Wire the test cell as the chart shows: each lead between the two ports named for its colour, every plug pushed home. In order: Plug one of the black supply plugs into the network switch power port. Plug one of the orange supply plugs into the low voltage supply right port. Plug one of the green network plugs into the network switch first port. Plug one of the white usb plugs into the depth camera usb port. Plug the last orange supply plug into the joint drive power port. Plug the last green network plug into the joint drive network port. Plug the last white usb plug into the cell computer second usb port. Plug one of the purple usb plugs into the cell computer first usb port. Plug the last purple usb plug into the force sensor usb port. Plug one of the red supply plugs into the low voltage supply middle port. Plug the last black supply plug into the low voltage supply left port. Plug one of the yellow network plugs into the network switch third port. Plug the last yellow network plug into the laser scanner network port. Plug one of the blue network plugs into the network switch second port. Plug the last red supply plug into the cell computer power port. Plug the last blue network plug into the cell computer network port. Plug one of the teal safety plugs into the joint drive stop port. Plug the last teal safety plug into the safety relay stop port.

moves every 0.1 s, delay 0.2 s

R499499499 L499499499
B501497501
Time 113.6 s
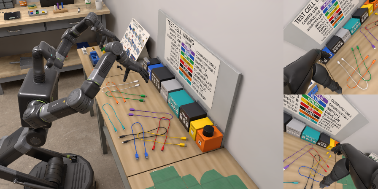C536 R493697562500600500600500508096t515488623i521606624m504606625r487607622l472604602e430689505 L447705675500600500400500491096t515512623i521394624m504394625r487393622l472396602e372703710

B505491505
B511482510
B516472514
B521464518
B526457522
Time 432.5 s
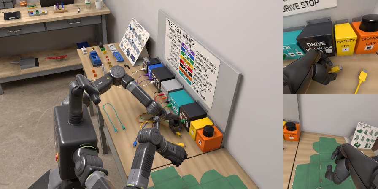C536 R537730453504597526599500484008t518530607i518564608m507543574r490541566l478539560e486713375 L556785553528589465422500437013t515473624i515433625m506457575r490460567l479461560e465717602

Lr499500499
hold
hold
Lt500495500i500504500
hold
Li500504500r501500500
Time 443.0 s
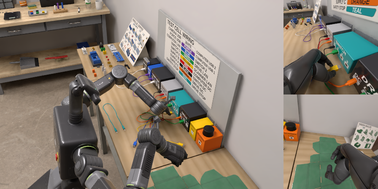C536 R537730453504597526599500484008t518530607i518564608m507543574r490541566l478539560e486713375 L544777587552584519532502405003t515465624i515440626m506455562r489456555l477458551e468711595

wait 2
L502500501500500499500
L505501502501499497500e503508499
L509502503501499496500e504514500
L511502504501499495500
L510501505501499496500
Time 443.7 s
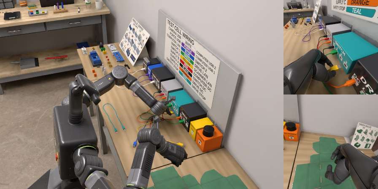C536 R537730453504597526599500484008t518530607i518564608m507543574r490541566l478539560e486713375 L547777587554582520532502405003t515465624i515440626m506455562r489456555l477458551e469713595

L508500504
L505499503
L503499502
hold
Lt503476491i505525490r500500501
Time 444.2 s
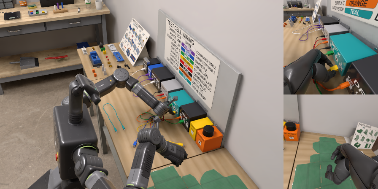C536 R537730453504597526599500484008t518530607i518564608m507543574r490541566l478539560e486713375 L551778589556580521533502406003t515465624i515440626m506455562r489456555l477458551e471716594

Lt504472488i506529487
Lt503476491i505525490
Lt504473489i506529487
L501499500t505467484i507534482
L502499501500500499500t505464481i508537479
L505499500500499499500t506461479i509540476
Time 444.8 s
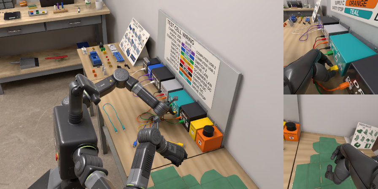C536 R537730453504597526599500484008t518530607i518564608m507543574r490541566l478539560e486713375 L551778589556580521533502406002t515465624i515440626m506455562r489457556l477458551e471716594

L507499499500498499500
L510499499500497500500
L511500498500497500500
L511499498500498499500
L511500499
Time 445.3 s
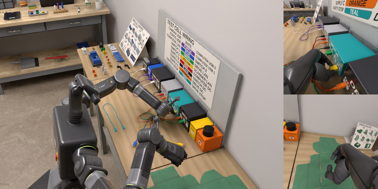C536 R537730453504597526599500484008t518530607i518564608m507543574r490541566l478539560e486713375 L553778589555580524538502407001t513462623i515438626m506454562r489457556l477458551e473717591

L510500501t509467482
L509500501
Lt510469483i510546474
hold
hold
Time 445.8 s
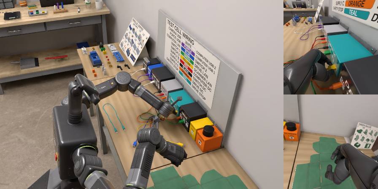C536 R537730453504597526599500484008t518530607i518564608m507543574r490541566l478539560e486713375 L555778589555580525539502408000t512459622i515435626m506454562r489457556l477458551e474718589

L504500500
L503499501
L501499501500500500500
L501499501t508476489i507537483
L501499501t503491497i502513497
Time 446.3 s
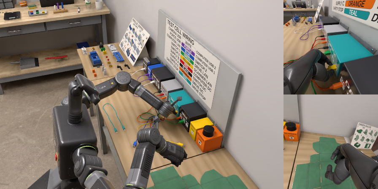C536 R537730453504597526599500484008t518530607i518564608m507543574r490541566l478539560e486713375 L555778589555580525539502408000t512460622i515436626m506454562r489457556l477458551e474718589

Lt499500500i500499500
Lt500501500i500498500
Lt501501500i500498500
Lt501502500i500499500
Lt501508500i500497499m500500502r500501501l500501501
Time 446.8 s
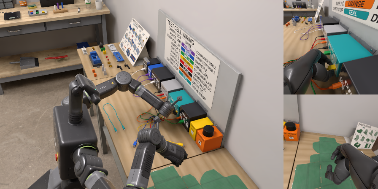C536 R538730453504597526599500484008t518530607i518564608m507543574r490541566l478539560e486713375 L556778589555580525539502408003t512462623i515432627m506454562r489457556l477458551e474718589

Lt502509501i500498499m500503504r500500503
Li500500499m500501504r500501504l501502505
Lt502504501i500503499m500502508r500502507l501501503
Lm500500503l501501506
L497496500i500503500m500502504r500501502
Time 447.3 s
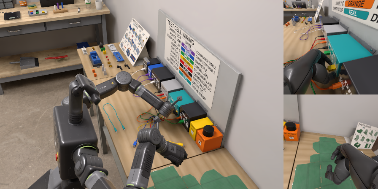C536 R537730453504597526599500484008t518530607i518564608m507543574r490541566l478539560e486713375 L555778589555580525539502408012t514471624i515431626m507457567r490458561l478461555e474718589

L495492499m500500502r500500502l501500504
L492486498
L488483497m500500502e495488504
L481480494499500500500m500500502r500501501e491482507
L474479491m500499502
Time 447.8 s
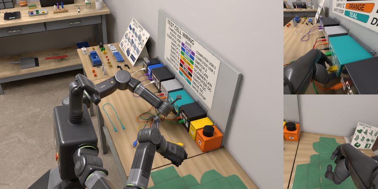C536 R537730453504597526599500484008t518530607i518564608m507543574r490541566l478539560e486713375 L553774588555580525539502408011t515471624i515434626m507458572r490459565l479461559e473715591

L469480490e487489514
L468481489499500499500e487501518
L473485492e490510517
L481490495e494512512
L490494498e498507505
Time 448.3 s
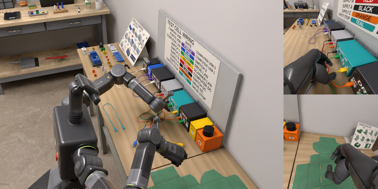C536 R537730453504597526599500484008t518530607i518564608m507543574r490541566l478539560e486713375 L540765583556580524539501408011t515471624i515434626m507457574r490460566l479461559e466712598

L496497499499500500500e500503501
L499499500
hold
hold
L492495503500503501500
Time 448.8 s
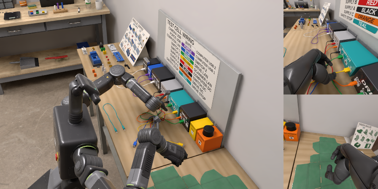C536 R537730453504597526599500484008t518530607i518564608m507543574r490541566l478539560e486713375 L538763582555580523539500408011t515471624i515434626m507457574r490460566l479461559e466714600

L485491506499507503500
L475484510498513505500
L468480513498517506500
L464477514499519506500
L464478514499520507500
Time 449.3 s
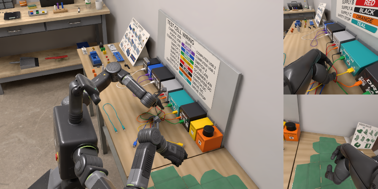C536 R537730453504597526599500484008t518530607i518564608m507543574r490541566l478539560e486713375 L529758585554583513524500403011t515471624i515434626m507457574r490460566l479461559e455710609

L464478514499520507500
L464477514500520508500e447494525
L464477514500520507500t500501500e447496520
L465477514501520507500
L464478514501520507500
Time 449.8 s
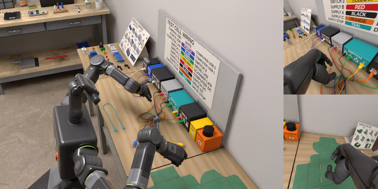C536 R537730453504597526599500484008t518530607i518564608m507543574r490541566l478539560e486713375 L512748591545589496490500400011t515472624i515434626m507457574r490460566l479461559e431707622

L465478513502520507500
L465478513502520507500
L465477513503520507500
L465477513503520507500
L467478512504520506500
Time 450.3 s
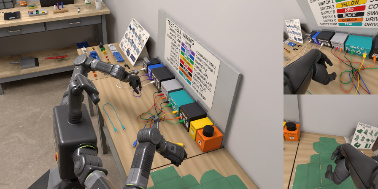C536 R537730453504597526599500484008t518530607i518564608m507543574r490541566l478539560e486713375 L494737597531594485457500410012t514472624i515434626m507457574r490460566l479461559e406711627

L473482510503516505500
L480487507502512504500
L489493503
L496497501
hold
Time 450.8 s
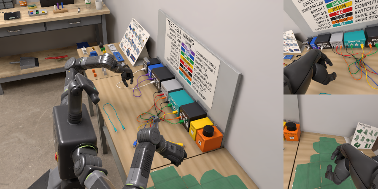C536 R537730453504597526599500484008t518530607i518564608m507543574r490541566l478539560e486713375 L481730602520596483437500423012t514472624i515434626m507457574r490460566l479461559e394716628

hold
hold
hold
L501500499
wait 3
B500501500
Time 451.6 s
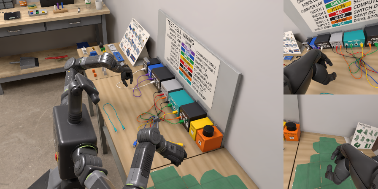C536 R537730453504597526599500484008t518530607i518564608m507543574r490541566l478539560e486713375 L482730601520597483437500422012t514472624i515434626m507457574r490460566l479461559e395716628

B500509500
B500522500
B500532500
B500530500
B500518500
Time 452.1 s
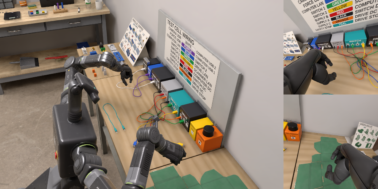C536 R535730460504596526599500484008t518530607i518564608m507543574r490541566l478539560e483712383 L479730608520597484437500422012t514472624i515434626m507457574r490460566l479461559e391716635

hold
hold
hold
hold
L497501506500500500500
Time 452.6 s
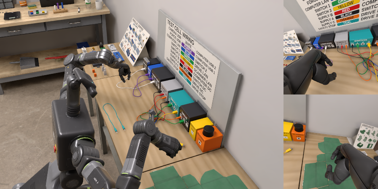C536 R533730463504596526599500483008t518530607i518564608m507543574r490541566l478539560e481713386 L478729611520597484437500423012t514472624i515434626m507457574r490460566l479461559e391716639

L498501504
hold
hold
hold
Rt500499502i499503504
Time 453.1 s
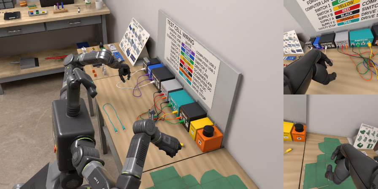C536 R533730465504597526599500484008t518530607i518564608m507543574r490541566l478539560e482713387 L477730613520597484437500423012t514472624i515434626m507457574r490460566l479461559e390716639

Rt501490511i498512513
Rt500476517i497528517
Rt499465514i499535511
Rt500471506i500525503
Rt498482500i501513498
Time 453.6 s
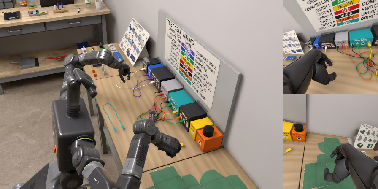C536 R533730465504597526599500484045t518507624i514592626m507543575r490541566l478539560e481713387 L477730613520597484437500423012t514472624i515434626m507457574r490460566l479461559e390716639

Rt497491498
Rt498496499i500503499
hold
hold
R500502504500503500500t500501500i500494502
R502505509501507500500t500506502i500488502
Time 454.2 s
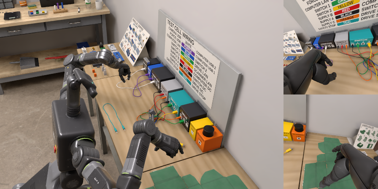C536 R533730465504597526599500484072t515488623i515606624m507543575r490541566l478539560e481713387 L477730613520597484437500423012t514472624i515434626m507457574r490460566l479461559e390716639

R503509516501512499500t500511501
R505512521502517499500t500515501i500489500
R505514525502519499500i500490500
R505515525502519499500t500510500i500489500
R505515525502520499500t500512500i500489500
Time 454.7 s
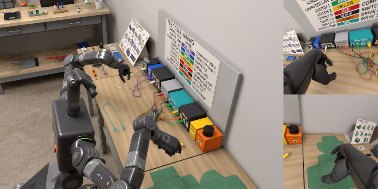C536 R535735473511596526593500463048t516503625i515589626m507543575r490541566l478539560e488705394 L477730613520597484437500423012t514472624i515434626m507457574r490460566l479461559e390716639

R505515525502520499500t500512500i500490500e523476537
R505515525502520499500t500510500i500489500e523478540
R504515525502519498500t500509500i500488500e522482541
R505514525502519498500t500509500i500494500e521485544
R505514525502519498500t500506500
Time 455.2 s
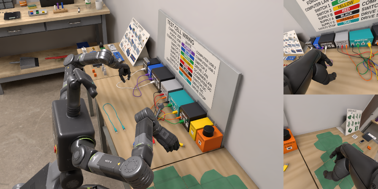C536 R538742485521595524576500434024t515518625i515572626m507543575r490541566l478539560e500695412 L477730613520597484437500423012t514472624i515434626m507457574r490460566l479461559e390716639

R505514524502520498500t500509498i501488497m500500499r500500499l501500499
R505514524502520498500t500501500i500497500m500501500r500500501l501500500e514489548
R505515524501519499500t500505499i500495499r500499500e510488550
R505514525501519498500t501516496i502487496m500500498r500500498l500500498e508491550
R504515525501519498500t500501500i500503500m499500500r500499500l500499500e509499549
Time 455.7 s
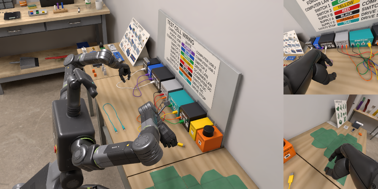C536 R541750497531594517550500413012t515526624i516564625m507544574r490540566l479539559e508689436 L478730613520597484437500423012t514472624i515434626m507457574r490460566l479461559e390716639

R504514525501519498500i499507501r500500501l500500501e507502549
R505514524501519498500t499491502m500500501e503501547
R505514524501520497500i499504501e502505548
R505514524501520497500e503512546
R505515524501519498500e503517544
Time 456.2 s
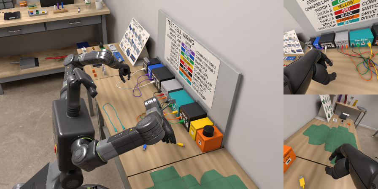C536 R544758510538592507518500402013t515527624i515567625m506544574r490540566l479539560e510689460 L477730613520597484437500423012t514472624i515434626m507457574r490460566l479461559e390716639

R506515524500519498500
R506515525500519498500
R505514525500519497500
R505514525500519497500e498531540 Le500500500
R505514525500519497500e497538539
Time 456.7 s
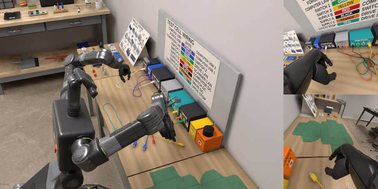C536 R547765522542591493485499401013t515527624i515567625m506544574r490540566l479539560e511699481 L478730613520597484437500423012t514472624i515434626m507457574r490460566l479461559e391716639

R506515523500518498500e493537540
R505513518500515498500e488527536
R503508513500510499500e487517528
R501502507500505499500e490507517
hold
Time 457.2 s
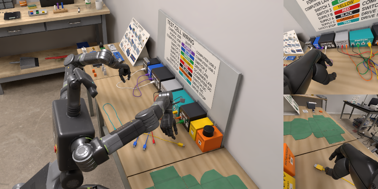C536 R550772532540589481458499409013t515527624i515567625m506544574r490540566l479539560e507714499 L478730614520597484437500423012t514472624i515434626m507457574r490460566l479461559e390716639

R500498498501500499500
R500498498
hold
R501502498
R504506497
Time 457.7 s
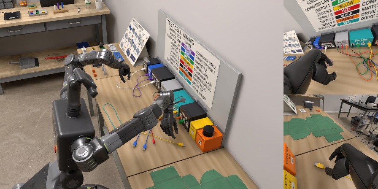C536 R550772533541589481457500410013t515527624i515567625m506544574r490540566l479539560e506714500 L477730613520597484437500423012t514472624i515434626m507457574r490460566l479461559e391716639

R509512494e504516499
R514518491e506523497
R516521490e506527497
R514521491e504525499
R509518494e502521501
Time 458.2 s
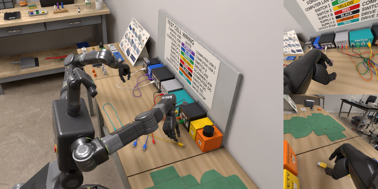C536 R555779530541589481457500410013t515527624i515567625m506544574r490540566l479539560e508722499 L478730613520597484437500423012t514472624i515434626m507457574r490460566l479461559e391716639

R505514496e500516501
R502511498e499512502
R501507498e500509501
R500505498
hold
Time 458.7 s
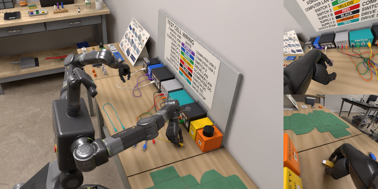C536 R558786529541589481457500410013t515527624i515567625m506544574r490540566l479539560e509729499 L477730613520597484437500423012t514472624i515434626m507457574r490460566l479461559e390716639

hold
hold
Rt500504500i500495500
hold
Ri500495500
Rt499504500i500494500
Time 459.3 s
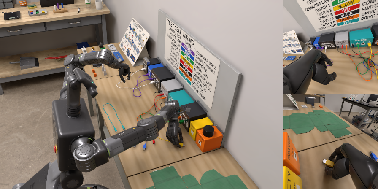C536 R558787529541589481457500410010t516529624i515564626m506544574r490540566l479539560e509729498 L477730613520597484437500423012t514472624i515434626m507457574r490460566l479461559e391716639

hold
Rt500503500i501493500
Rt500501500i501497499
Rt501515495i503483493m500500499r500500498l500500498
Rt503530487i506470484m500500497r500500497
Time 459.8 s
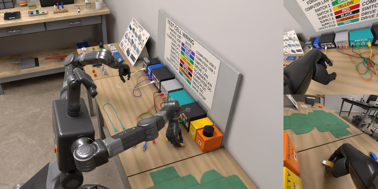C536 R558786529541589480457500410005t515531625i516560626m506544574r490540566l479539560e509729499 L477730613520597484437500423012t514472624i515434626m507457574r490460566l479461559e391716639

Rt505540479i508462477l501500497
R499499499i508464478m500500497r500500497
R499497498i508463478m500500497r500500497l501501497
R499493498t504535482i507466480m500500497r500500497
R499488498t503528488i506472486m500500497r500500497l500500498
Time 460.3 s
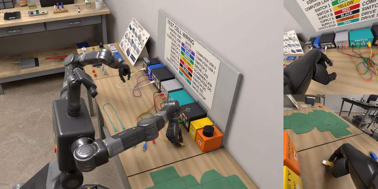C536 R558787529541589481457500410002t516534624i516558625m507544570r490540562l479540556e509729498 L478730613520597484437500423012t514472624i515434626m507457574r490460566l479461559e391716639

R499482499t502520492i504479491m500500497r500500497l500500498e498487503
R499475499t501517494i503482493m500500497l500500498e497481504
R499473499m500500497r500501497l500501498e496479504
R499478498t502518494m500500497l500501498e497483503
R500486499e496490503
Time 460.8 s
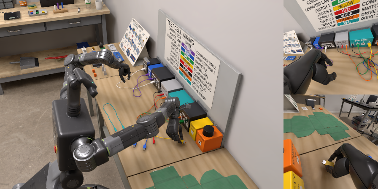C536 R558778529541589481457500410003t515533624i516558625m507544566r490540558l479540553e508722498 L477730613520597484437500423012t514472624i515434626m507457574r490460566l479461559e390716639

R500493499
Rm500501499r499502499l500501499
hold
hold
hold
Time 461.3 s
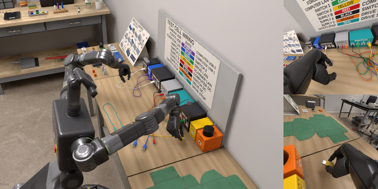C536 R558774529541589481457500410004t515533624i516558625m507545563r490542556l478542551e508719499 L477730613520597484437500423012t514472624i515434626m507457574r490460566l479461559e390716639

hold
R499499497
hold
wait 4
R501499496500497500500
R502498494500492500500
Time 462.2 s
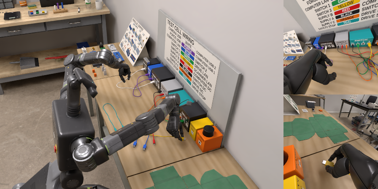C536 R558774529541589481457500410004t515533624i516558625m507545563r490542556l478542551e508719498 L477730613520597484437500423012t514472624i515434626m507457574r490460566l479461559e390716639

R503496490501486500500e513491475
R504496488501482500500e514489467
R506495486501480500500t503521492i504480492r500501500e513488465
R507495486501479500500t504525490i505476489
R506495486501479500500t504529488i504473487
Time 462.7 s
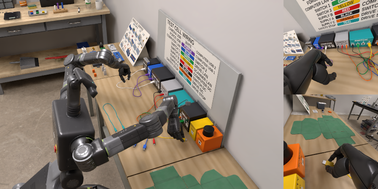C536 R560773525544589491479501402004t515533624i517558625m507545563r490543556l478542551e513714486 L478730613520597484437500423012t514472624i515434626m507457574r490460566l479461559e390716639

R506495486501479500500t505532485i503469483
R506495486501479500500t505531486i506470485
R507496487501480500500t505532485i506469484
R508497488501481500500t503525490i504476489m500500499r500500499
R510500490501483500500t502518494i503482493
